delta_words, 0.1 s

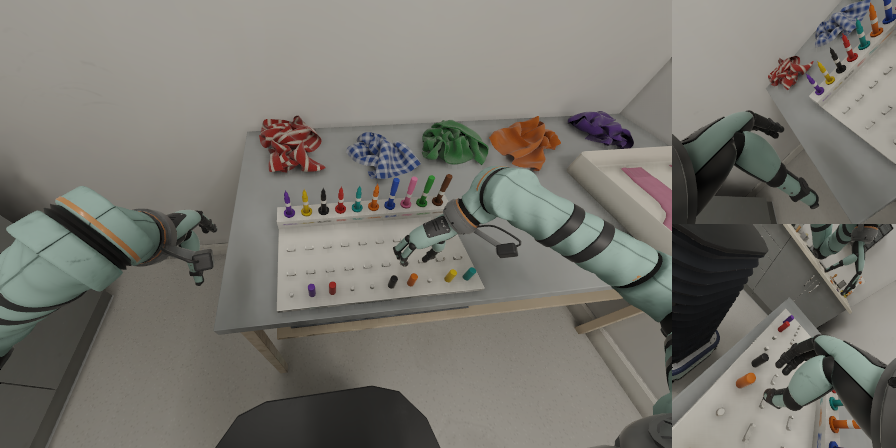R 172 454 268, 1 100 1, -100 1 -8, 30, tips 13 18 104, 20 61 105, 5 61 105. L -210 363 224, 0 100 0, 13 0 -99, 81, tips 13 10 103, 18 -89 104, 3 -90 105. Base. Camera 540, 1 79 62, 100 -2 0

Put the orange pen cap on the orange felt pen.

R right 4 down 16 near 18 tipnear 1 open 1t500500500i500500501m500500500 L right 0 tipaway 0 B500500500
